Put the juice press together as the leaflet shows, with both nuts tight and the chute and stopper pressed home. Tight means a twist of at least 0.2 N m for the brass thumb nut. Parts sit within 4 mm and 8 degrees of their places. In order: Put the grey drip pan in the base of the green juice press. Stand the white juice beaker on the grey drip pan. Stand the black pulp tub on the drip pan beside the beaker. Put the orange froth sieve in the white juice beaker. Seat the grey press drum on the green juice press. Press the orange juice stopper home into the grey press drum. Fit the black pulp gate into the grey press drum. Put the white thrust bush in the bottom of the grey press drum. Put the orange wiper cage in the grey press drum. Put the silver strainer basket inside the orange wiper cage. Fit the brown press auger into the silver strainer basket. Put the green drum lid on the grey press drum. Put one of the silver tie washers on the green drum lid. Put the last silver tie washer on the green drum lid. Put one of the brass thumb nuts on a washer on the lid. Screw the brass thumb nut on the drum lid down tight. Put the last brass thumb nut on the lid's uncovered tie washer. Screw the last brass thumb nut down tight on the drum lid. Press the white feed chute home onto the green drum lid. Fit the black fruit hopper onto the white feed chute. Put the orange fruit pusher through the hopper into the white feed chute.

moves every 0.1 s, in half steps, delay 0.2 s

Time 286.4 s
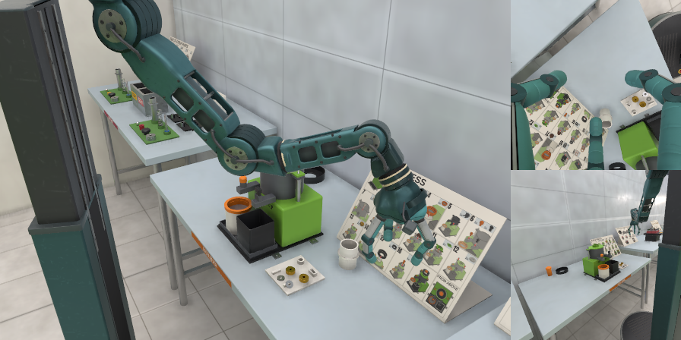C528 R564644433499600501417499556080t500452652i542524652m458524653e487600460

R455558592500482500500
R451562589500482500500
R451564585500482500500
R448566584502480499500
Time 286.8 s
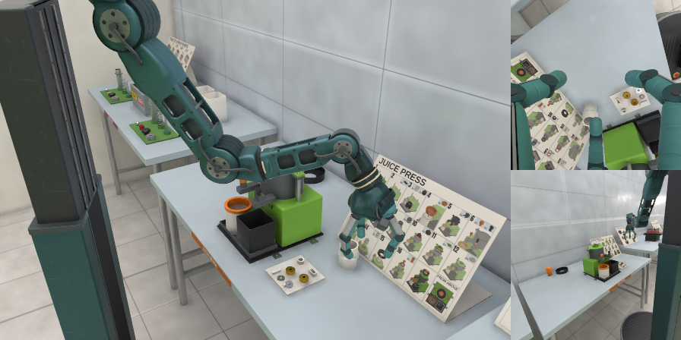C528 R554657452500600500411500545080t500452652i542524652m458524653e474610469

R446566583502480499500
R444566580500480500500
R442568576501480502500
R441572574503480501500
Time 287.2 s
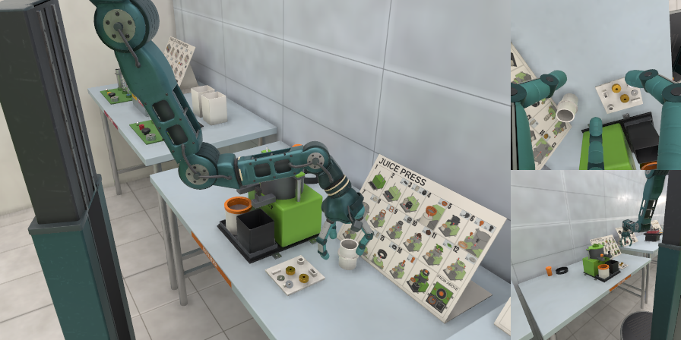C528 R543671470500600500405500531080t500452652i542524652m458524653e460616475

R442574572502478499500
R440574568500478500500
R439574567500478500500
R440574561502478499500
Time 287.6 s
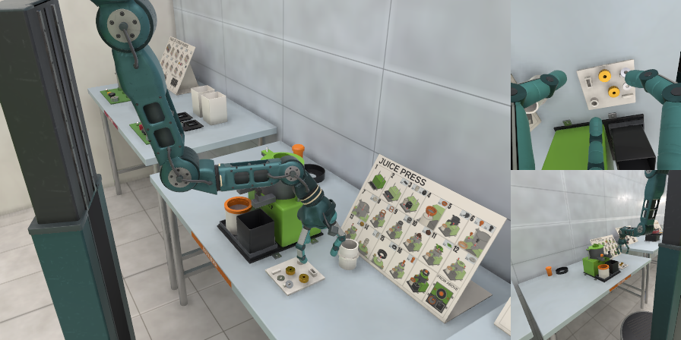C528 R530687486500600499401500515080t500452652i542524652m458524653e448619477

R444570555502478499500
R458552540502484499500
R473534525502490499500
R486516512
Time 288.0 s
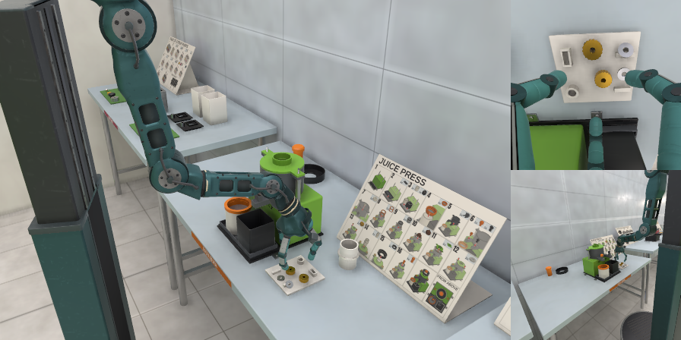C528 R518701498500600499400500500080t500452652i542524652m458524653e442620478

hold
R500500500
hold
R500502500
R502514499
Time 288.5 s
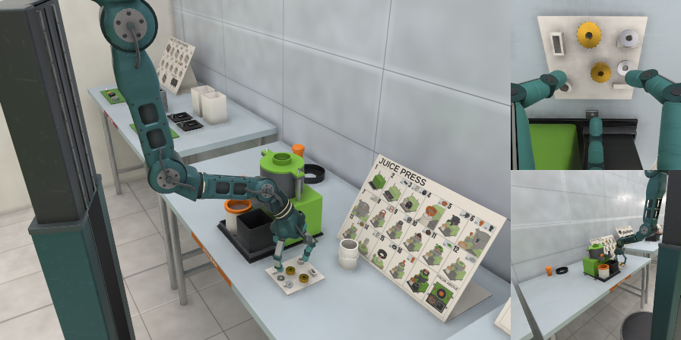C528 R516704499500600500400500498080t500452652i542524652m458524653e442620478

R504528500499500503500
R503530501
R501522502
R499514498
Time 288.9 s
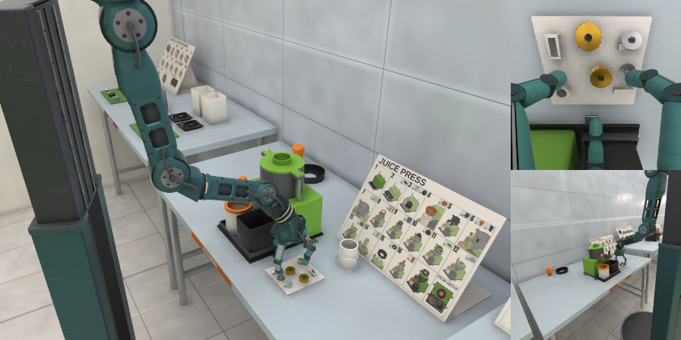C528 R517708499499600500400499498080t500452652i542524652m458524653e445619479

hold
hold
R501504497
R501504490
